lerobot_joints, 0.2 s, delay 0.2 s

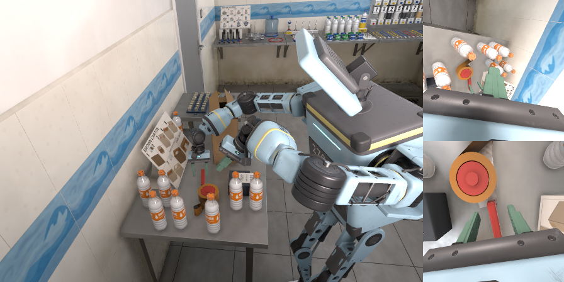R joints 86 52 -98 68 104 -62 109, 527 -391 106, 5 26 -97, 99 -15 1, 54. L joints 123 13 -97 104 73 -72 -12, 484 -49 413, 58 -19 -79, 75 -25 61, 0. Torso joints 504. Base. Camera 621 700 1044, -12 -82 -56, -98 19 -7
{"right_j1.pos": 85.8, "right_j2.pos": 52.1, "right_j3.pos": -97.8, "right_j4.pos": 67.7, "right_j5.pos": 103.9, "right_j6.pos": -62.0, "right_j7.pos": 108.7, "right_grip.pos": 49, "left_j1.pos": 122.8, "left_j2.pos": 12.7, "left_j3.pos": -97.4, "left_j4.pos": 103.7, "left_j5.pos": 73.1, "left_j6.pos": -72.2, "left_j7.pos": -11.9, "left_grip.pos": 0, "t1.pos": 503.5, "forward.pos": 0.0, "left.pos": 0.0, "turn_left.pos": 0.0}

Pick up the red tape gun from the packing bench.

{"right_j1.pos": 84.5, "right_j2.pos": 51.4, "right_j3.pos": -97.6, "right_j4.pos": 66.5, "right_j5.pos": 103.9, "right_j6.pos": -61.1, "right_j7.pos": 108.3, "right_grip.pos": 49, "left_j1.pos": 122.8, "left_j2.pos": 12.7, "left_j3.pos": -97.5, "left_j4.pos": 103.6, "left_j5.pos": 73.2, "left_j6.pos": -72.2, "left_j7.pos": -11.9, "left_grip.pos": 0, "t1.pos": 503.6, "forward.pos": 0.0, "left.pos": 0.1, "turn_left.pos": 0.0}
